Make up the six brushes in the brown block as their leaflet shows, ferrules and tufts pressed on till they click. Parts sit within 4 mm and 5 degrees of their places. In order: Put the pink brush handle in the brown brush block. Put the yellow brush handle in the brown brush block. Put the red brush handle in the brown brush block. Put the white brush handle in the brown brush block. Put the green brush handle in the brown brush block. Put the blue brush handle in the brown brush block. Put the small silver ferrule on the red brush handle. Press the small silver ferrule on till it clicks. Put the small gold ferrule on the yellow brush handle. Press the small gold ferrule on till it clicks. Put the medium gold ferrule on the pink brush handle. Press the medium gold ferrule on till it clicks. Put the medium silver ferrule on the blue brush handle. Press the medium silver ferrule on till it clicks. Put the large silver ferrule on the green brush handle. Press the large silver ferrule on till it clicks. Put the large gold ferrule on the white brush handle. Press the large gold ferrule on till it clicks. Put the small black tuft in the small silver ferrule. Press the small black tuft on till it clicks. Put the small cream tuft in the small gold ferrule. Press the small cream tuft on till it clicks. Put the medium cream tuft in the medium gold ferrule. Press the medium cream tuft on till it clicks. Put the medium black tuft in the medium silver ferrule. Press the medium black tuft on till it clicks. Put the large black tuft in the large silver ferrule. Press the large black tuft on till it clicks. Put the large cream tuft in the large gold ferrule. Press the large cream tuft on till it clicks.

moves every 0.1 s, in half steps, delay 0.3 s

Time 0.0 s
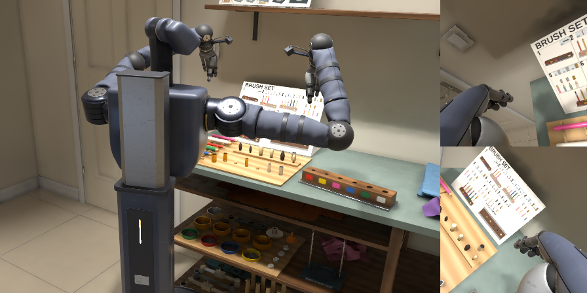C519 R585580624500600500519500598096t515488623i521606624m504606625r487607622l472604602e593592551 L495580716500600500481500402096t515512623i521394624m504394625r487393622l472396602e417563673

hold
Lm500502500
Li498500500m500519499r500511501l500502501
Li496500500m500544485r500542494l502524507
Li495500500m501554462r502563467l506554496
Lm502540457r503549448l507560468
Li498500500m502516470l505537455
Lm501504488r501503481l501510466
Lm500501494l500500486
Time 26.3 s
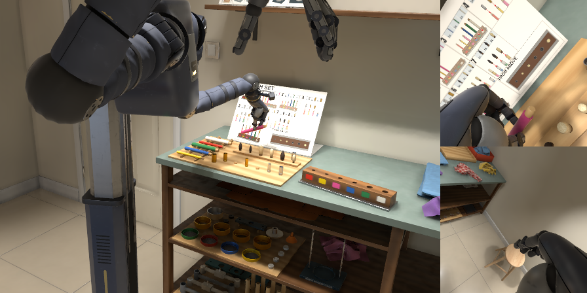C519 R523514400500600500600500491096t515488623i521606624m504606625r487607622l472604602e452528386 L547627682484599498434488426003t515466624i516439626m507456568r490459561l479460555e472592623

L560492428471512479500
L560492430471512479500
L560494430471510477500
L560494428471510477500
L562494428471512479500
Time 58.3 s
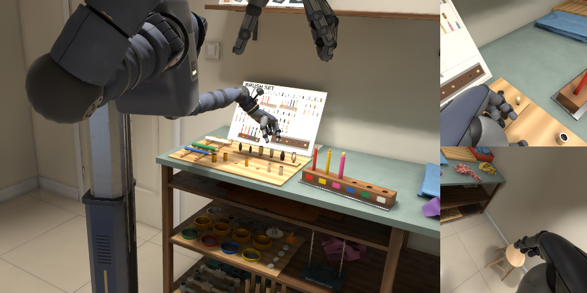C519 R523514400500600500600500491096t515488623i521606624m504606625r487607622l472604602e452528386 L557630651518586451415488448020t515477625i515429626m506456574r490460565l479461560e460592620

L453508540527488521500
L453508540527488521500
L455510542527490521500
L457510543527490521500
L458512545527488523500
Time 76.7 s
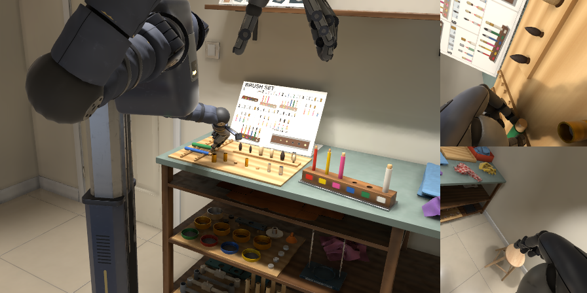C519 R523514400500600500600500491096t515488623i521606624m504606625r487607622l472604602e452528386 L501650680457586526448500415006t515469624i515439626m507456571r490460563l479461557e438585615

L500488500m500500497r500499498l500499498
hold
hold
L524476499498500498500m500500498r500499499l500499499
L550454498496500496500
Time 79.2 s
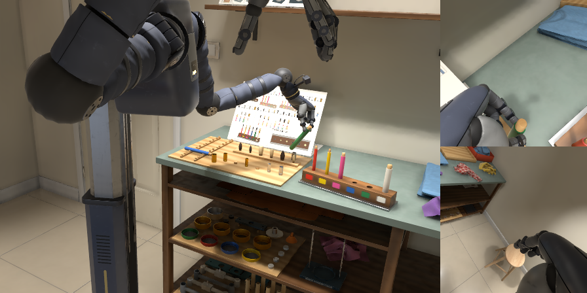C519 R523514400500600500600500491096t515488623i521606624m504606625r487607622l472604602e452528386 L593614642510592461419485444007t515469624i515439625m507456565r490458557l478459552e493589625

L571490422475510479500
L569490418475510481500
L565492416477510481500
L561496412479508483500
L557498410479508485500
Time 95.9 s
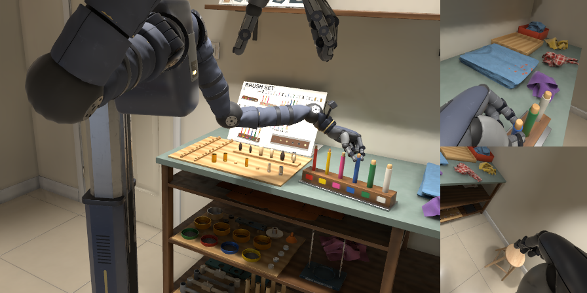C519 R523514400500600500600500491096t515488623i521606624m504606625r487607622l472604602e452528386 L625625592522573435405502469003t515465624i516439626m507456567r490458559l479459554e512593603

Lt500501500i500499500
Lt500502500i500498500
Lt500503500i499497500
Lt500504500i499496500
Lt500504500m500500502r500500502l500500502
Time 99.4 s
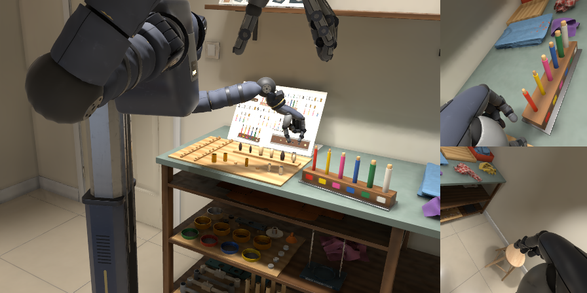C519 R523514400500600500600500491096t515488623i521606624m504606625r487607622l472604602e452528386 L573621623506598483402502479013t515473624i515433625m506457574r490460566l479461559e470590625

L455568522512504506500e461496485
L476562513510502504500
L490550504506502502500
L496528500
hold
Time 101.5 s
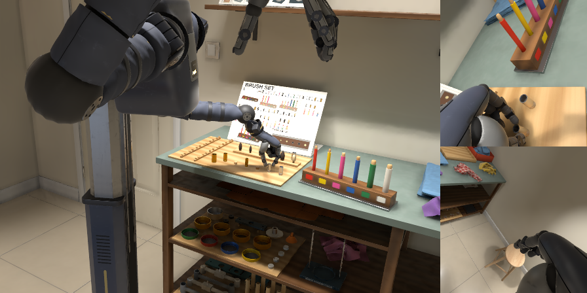C519 R523514400500600500600500491096t515488623i521606624m504606625r487607622l472604602e452528386 L555649632500600500401500485005t515467624i516438625m507457573r490460565l479461559e453589620

Lt500496498i500504498m500500498r500499499l500499499
Lt501494498i501504498m500500497r500500497l501500497
L500498500t501493498i501505498m500500497l501500497
L500488500i501505499m500500497r500500497l501500497
L500476500m500500497r500500497
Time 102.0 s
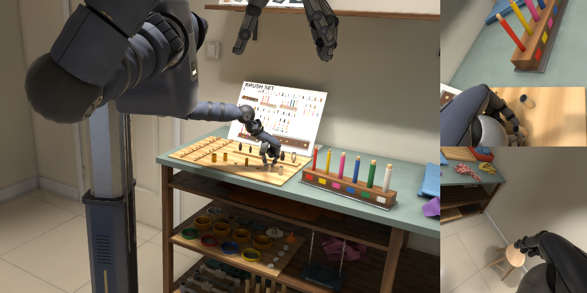C519 R523514400500600500600500491096t515488623i521606624m504606625r487607622l472604602e452528386 L555649632500600500401500485002t515466624i516441625m507457574r490460565l479461559e453589620

L500458500t501495499m500500497l500499498
L500446500m500500497r499499498
L500462500
hold
hold
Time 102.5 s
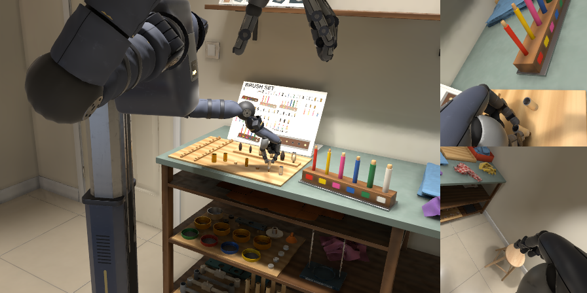C519 R523514400500600500600500491096t515488623i521606624m504606625r487607622l472604602e452528386 L555643632500600500401500485001t515464624i516441625m507456569r491460561l479461555e452588621

hold
L516476493
L536452487500504500500
L555442478500508498500
L567442474500514498500
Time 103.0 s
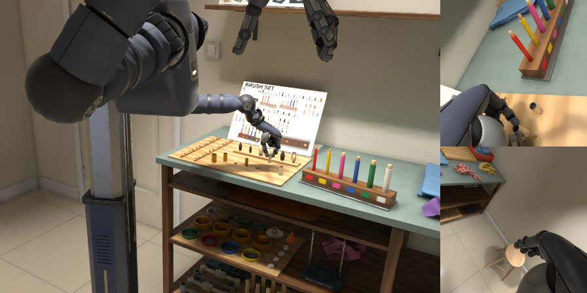C519 R523514400500600500600500491096t515488623i521606624m504606625r487607622l472604602e452528386 L555638632500600500401500485001t515464624i516441625m507456567r490459560l479460554e452587622

L573442471500518498500
L575442471500520498500
L575444469500520498500
L575448469500520496500
L571454472498518496500
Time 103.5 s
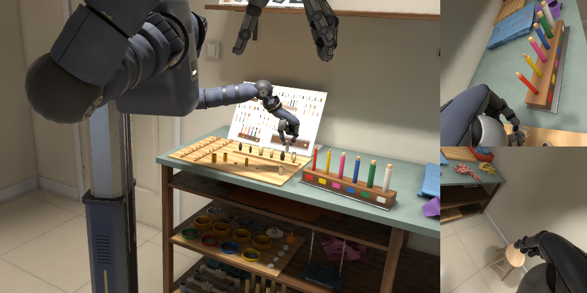C519 R523514400500600500600500491096t515488623i521606624m504606625r487607622l472604602e452528386 L572623626501600500400501496001t515464624i516441625m507456567r490459560l479460554e466587629

L563462474498514498500
L551478480500510498500
L537492485
L520500491
hold
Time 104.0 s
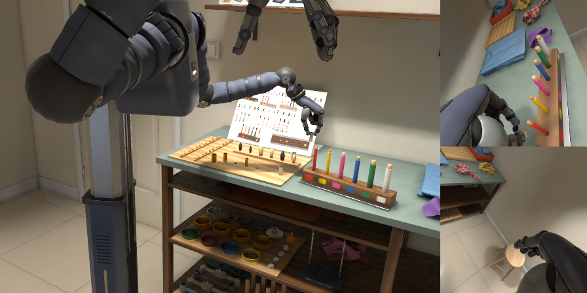C519 R523514400500600500600500491096t515488623i521606624m504606625r487607622l472604602e452528386 L591610618503600499401503512001t515464624i516441625m507456567r490459560l479460554e488583633

hold
hold
L500510500
L500522500
L500522500
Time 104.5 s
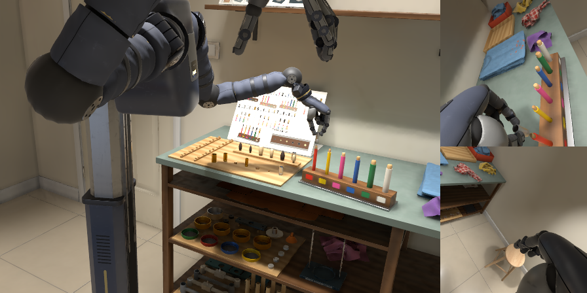C519 R523514400500600500600500491096t515488623i521606624m504606625r487607622l472604602e452528386 L595610617504600499401504514001t515464624i516441625m507456567r490459560l479460554e493583632

L500514502
L500512502
L500514500
L498514500
L498514500t502494499m500499499r500499499l500499499
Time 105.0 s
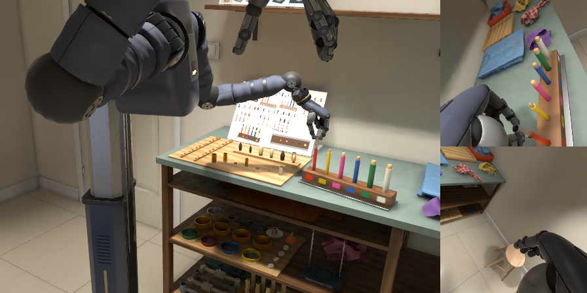C519 R523514400500600500600500491096t515488623i521606624m504606625r487607622l472604602e452528386 L595614617504600499401504514001t515464624i516441625m507456567r490459560l479460554e492584631

hold
L500504500
hold
hold
L500500500t500496499i500504499
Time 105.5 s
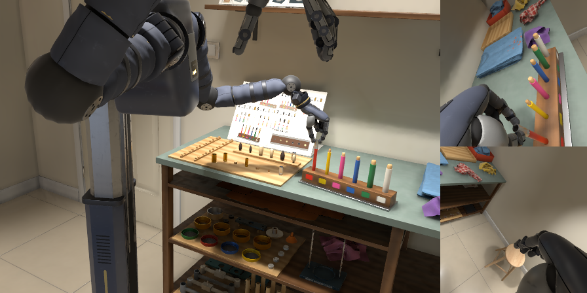C519 R523514400500600500600500491096t515488623i521606624m504606625r487607622l472604602e452528386 L595617617504600499401504513001t516464625i516441625m507455567r490459559l478459553e491585631

Lt500499500i500501500
L498502498t500501500i500499500e496506494
L496506498500500498500t500502500i500498500
L496508496t500503500i500497500
L496506496500500498500t500504500i499496500
L494510496500502498500t500512500i500489500m500500502r500500502l500500502
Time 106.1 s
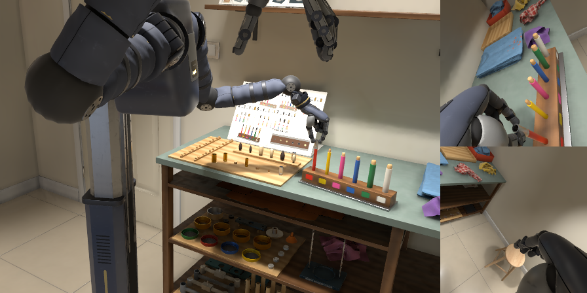C519 R523514400500600500600500491096t515488623i521606624m504606625r487607622l472604602e452528386 L594618617504600499401504513003t516465625i516440626m507455566r490459559l478459553e491585630

L492512494500500496500i500492500r500500503l500500503
L490514494500500496500r500500504l501502504
L492514494500500496500t499502500i499499500m499501505
L494512496r500500502l501501503
L498510498m500501504r500500502l500500502
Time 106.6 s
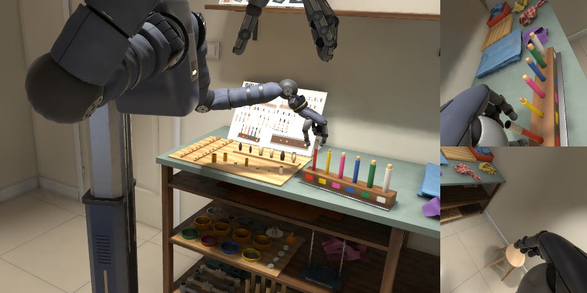C519 R523514400500600500600500491096t515488623i521606624m504606625r487607622l472604602e452528386 L593620615507600499401507514019t516477625i516429626m507455568r490459561l478459556e488587629

L500514500m500500502
L498520500r500501501
L496526500m500499502r500501501
L496534500
L496534500
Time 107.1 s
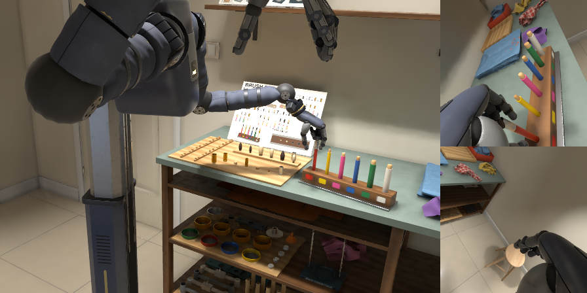C519 R523514400500600500600500491096t515488623i521606624m504606625r487607622l472604602e452528386 L592623615509600499401509514020t515478625i515429626m506457572r490459565l479461559e486588628

hold
L496532502m500499505
hold
Lm499499506
L494530500
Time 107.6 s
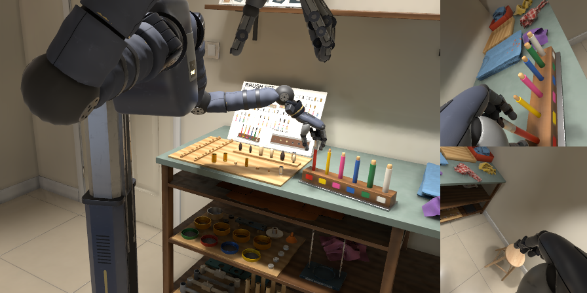C519 R522515400500600500600500491096t515488623i521606624m504606625r487607622l472604602e452528386 L592624614511599500402511514020t515478625i515429626m507456570r490460566l479461559e485589627

L496520500m499500506
L498506502m500500506
L500496502m500500507
L500486502498500506500m500500506
L502476502498500510500
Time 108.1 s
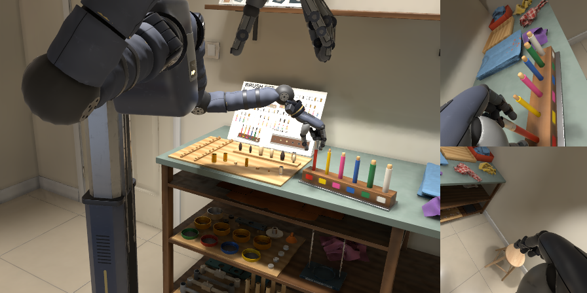C519 R522515400500600500600500491096t515488623i521606624m504606625r487607622l472604602e452528386 L592624614510600500401510514020t515478625i515429626m506456573r490460566l479461559e485589627

L506466502501500516500m500501501
L508450502502500512500m500501498
L502442506t500495500i500505500m500500495
L473460519t501494499i501506499r500500499
L441486532500498500500t500497500i500503500r500500501
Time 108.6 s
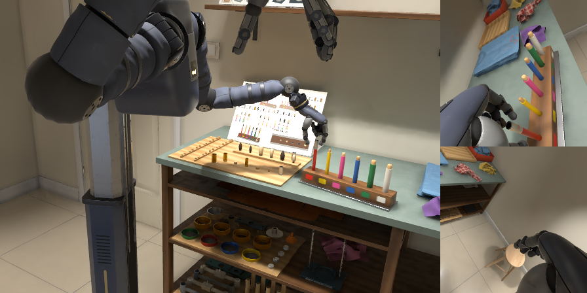C519 R523514400500600500600500491096t515488623i521606624m504606625r487607622l472604602e452528386 L592617615501600500401501514020t515478625i515429626m506457579r490460566l479461559e490586630

L421510539498494500500t500499500e418500513
L415522543498490500500r500500501e410504501
L415532543500488502500e406502493
L417534543500488502500e408500487
L419536543500488500500
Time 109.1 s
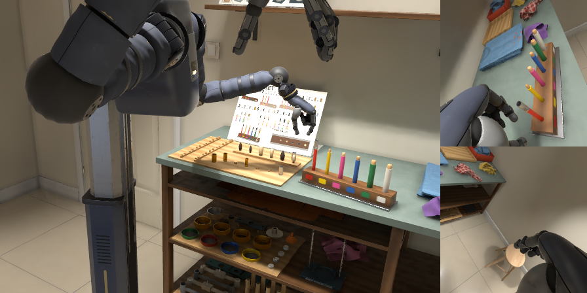C519 R523514400500600500600500491096t515488623i521606624m504606625r487607622l472604602e452528386 L580612622501600499401501511014t515473625i515433626m506457574r490460566l479461559e481583635

L417538543500486500500
L417540541502486502500
L419542541502486502500
L421546539500486500500
L425550539500488500500
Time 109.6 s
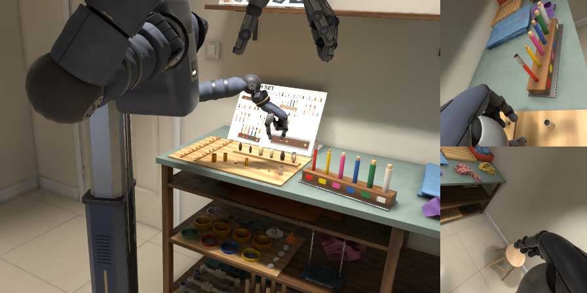C519 R523514400500600500600500491096t515488623i521606624m504606625r487607622l472604602e452528386 L557622634500600499400500498014t515473625i515433626m506457574r490460566l479461559e456583631

L435552534500490500500
L449552528500492502500
L466550515500494502500
L482544507
L494526502500498500500
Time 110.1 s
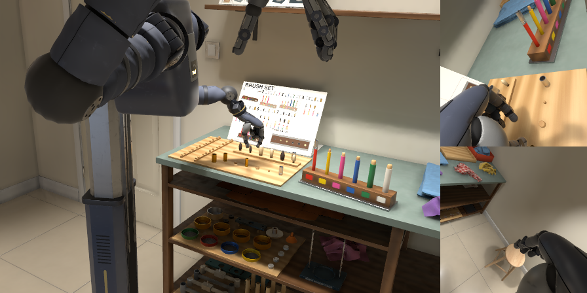C519 R523514400500600500600500491096t515488623i521606624m504606625r487607622l472604602e452528386 L537635644500600500401500487014t515473625i515433626m506457574r490460566l479461559e438580622

hold
hold
hold
L498512502t500496499i500505499r500500499
L498524502t500493498i501508498m500500497r500500497l500500498
L500528500t500497499i500503499m500499500r500500499l500501500
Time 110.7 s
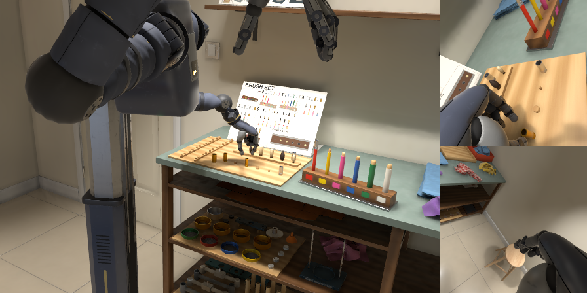C519 R523514400500600500600500491096t515488623i521606624m504606625r487607622l472604602e452528386 L534642645500600500401500485014t515473625i515433626m506457574r490460566l479461559e435581619

L500524500t500496499i500504499m500500498r500500498l500500499
L500518500i500502500m500500497r500500497l501500498
L500510500
Lt499504501i499496501m500500502r500500502l500500502
Lm500500502r500500502l500500502
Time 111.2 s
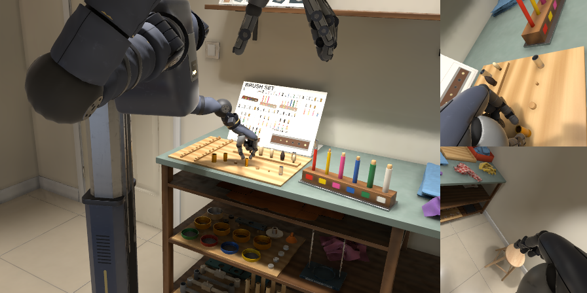C519 R523514400500600500600500491096t515488623i521606624m504606625r487607622l472604602e452528386 L533647646500600500401500485006t515468623i516438624m506456573r490460565l478461559e436582618

Lt500499501i500501501m500500504r500500503l500500502
hold
Lt500496500i500505500
Lt500496500i501506500
Lt500496500i501506500
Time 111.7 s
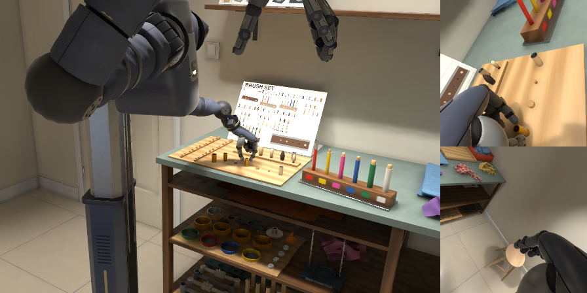C519 R523514400500600500600500491096t515488623i521606624m504606625r487607622l472604602e452528386 L534649646500600500401500485006t515468624i515438626m506457573r490460565l479461559e437582618

Lt500498500i500503499
Lt501495498i501506497m500500497r500499498l500500498
Lr500500497
L500500500t501492498i501507498m500500497r500500497l501500497
L500490500m500500497r500500497
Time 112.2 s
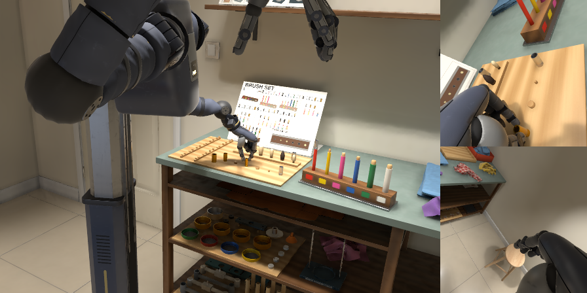C519 R523514400500600500600500491096t515488623i521606624m504606625r487607622l472604602e452528386 L534648646500600500401500485002t515466625i516442626m506457574r490460566l479461559e437582618

L500476498m500500497r500500497l501499498
L500456500
L500446500m500500497r500499498l500499498
L500464500
hold
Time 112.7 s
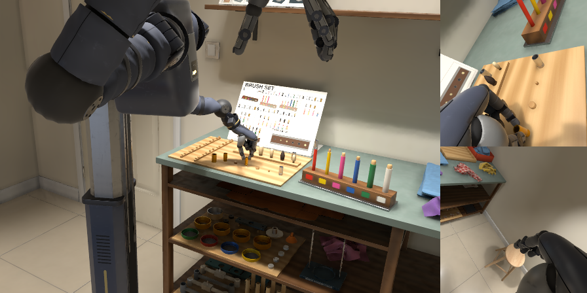C519 R523514400500600500600500491096t515488623i521606624m504606625r487607622l472604602e452528386 L533646645500600499401500485001t515465624i516442626m506456570r490460561l479461556e436582618

L502498500
hold
L502496496
L511482478
L523466457500502500500
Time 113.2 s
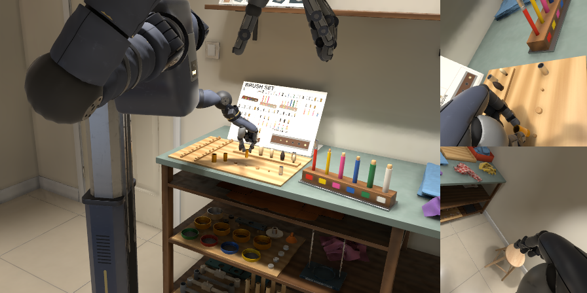C519 R523514400500600500600500491096t515488623i521606624m504606625r487607622l472604602e452528386 L534639645500600500401500485001t515465625i516442626m506456567r491459559l479459554e435580620

L540458441500504500500e524524489
L556458432500506500500
L570460436500510500500
L578462443500512500500
L582462451500512500500
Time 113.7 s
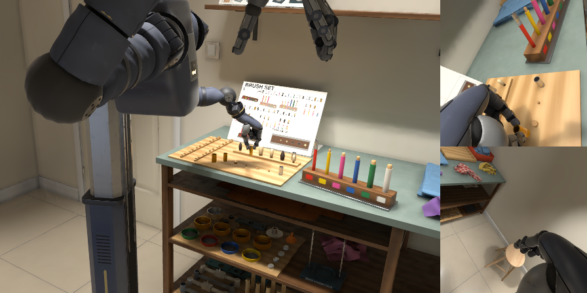C519 R523514400500600500600500491096t515488623i521606624m504606625r487607622l472604602e452528386 L538632637500600500401500486001t515465625i516442626m506456567r491459559l479459554e437582618

L585462455498512500500
L589464461498512500500
L593466465500512500500
L595466469500512498500
L595466473498512498500
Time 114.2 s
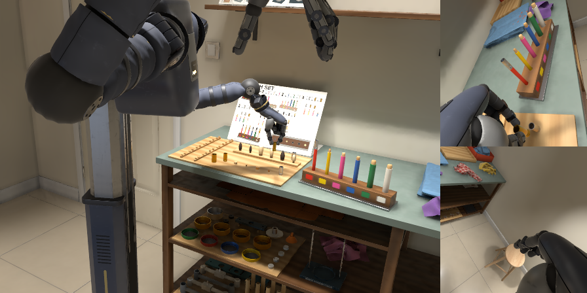C519 R523514400500600500600500491096t515488623i521606624m504606625r487607622l472604602e452528386 L560622622500600500400500496001t515465625i516442626m506456567r491459559l479459554e457589623

L595468475498512498500e604496498
L593470477500512500500e602492491
L587476477500510500500
L579482477500506498500
L561494480500504498500
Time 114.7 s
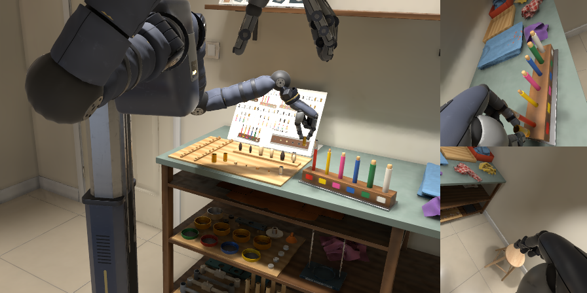C519 R523514400500600500600500491096t515488623i521606624m504606625r487607622l472604602e452528386 L585613614500600499400500508001t515465625i516442626m506456567r491459559l479459554e486589627

L541502485
L522504491500502498500
hold
hold
hold
